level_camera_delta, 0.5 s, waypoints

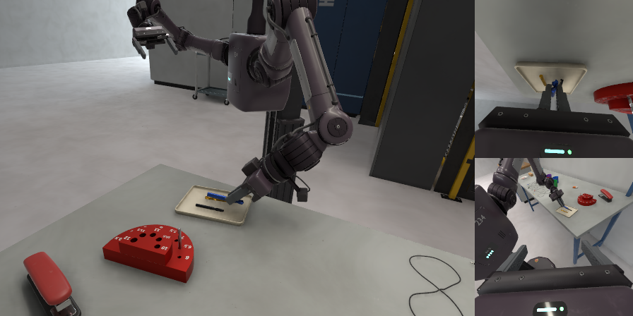R -275 103 1089, 53 53 -66, -82 11 -57, 110. L 7 378 582, -66 72 23, -33 0 -94, 9. Camera 418, 2 42 91, 100 -5 0

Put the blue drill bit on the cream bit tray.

R500500499500500500500 L499521499500500500491
